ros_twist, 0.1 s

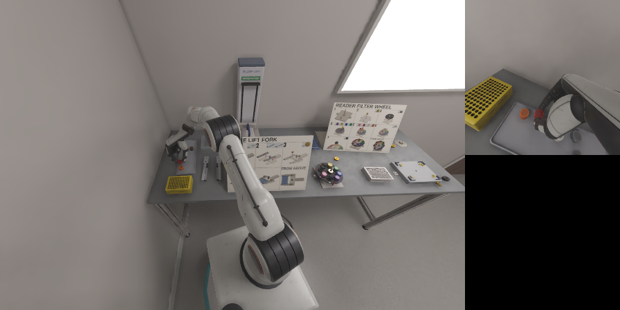R 676 256 37, -34 7 -94, 21 98 0, 9, tips 21 45 176, 22 87 178, 9 63 94, -14 59 84, -31 58 75. Base. Camera 17 133 766, 62 -20 -76, -31 -95 0

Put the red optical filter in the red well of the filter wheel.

twist: {linear: {x: -0.013, y: -0.007, z: 0.157}, angular: {x: 0.00, y: 0.00, z: 0.00}}
gripper: {position: 0.000}
thumb: {thumb_x: 0.000, thumb_y: 0.000, thumb_z: 0.000}
index: {index_x: 0.000, index_y: 0.000, index_z: 0.000}
middle: {middle_x: 0.001, middle_y: -0.001, middle_z: 0.011}
ring: {ring_x: 0.000, ring_y: 0.000, ring_z: 0.000}
little: {little_x: 0.001, little_y: -0.002, little_z: 0.013}
cmd_vel: {linear: {x: 0.000, y: 0.000}, angular: {z: 0.00}}
